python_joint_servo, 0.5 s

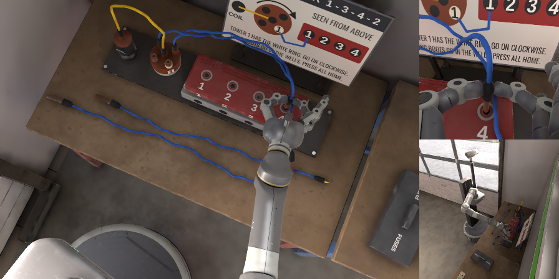R joints 65 87 71 90 9 -5 -1, 857 -132 172, 89 31 -34, 33 -94 -1, 9, tips 0 -19 156, 30 95 176, 0 14 160, -30 94 176. Torso joints 802. Base. Camera 360 -190 1507, 19 13 -97, 58 -81 0
arm.servo_j([1.136, 1.521, 1.231, 1.577, 0.153, -0.090, -0.021])
arm.gripper.move(0.009)
arm.move_thumb(0.000, -0.019, 0.156)
arm.move_index(0.030, 0.095, 0.176)
arm.move_middle(0.000, 0.014, 0.160)
arm.move_ring(-0.030, 0.094, 0.176)
torso.move(0.802)
base.move(0.000, 0.000, 0.000)

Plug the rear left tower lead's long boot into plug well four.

arm.servo_j([1.134, 1.551, 1.231, 1.564, 0.139, -0.088, -0.032])
arm.gripper.move(0.000)
arm.move_thumb(0.000, -0.004, 0.148)
arm.move_middle(0.000, -0.012, 0.142)
arm.move_ring(-0.030, 0.094, 0.177)
